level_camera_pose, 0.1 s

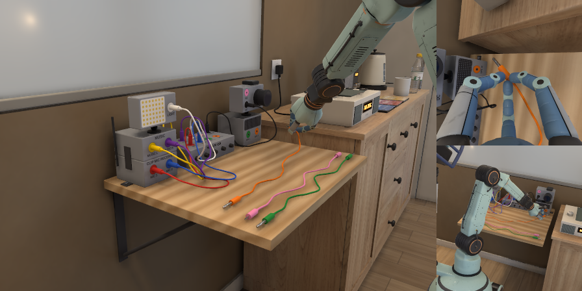R 252 278 1156, -17 70 69, 30 70 -64, 6, tips 0 -17 147, 10 3 144, -6 1 142. Base. Camera 348, 0 28 96, 100 0 0
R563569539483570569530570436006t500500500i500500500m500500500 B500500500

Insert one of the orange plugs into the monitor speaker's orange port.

R559571543469569565547571447000i492499496m509499495
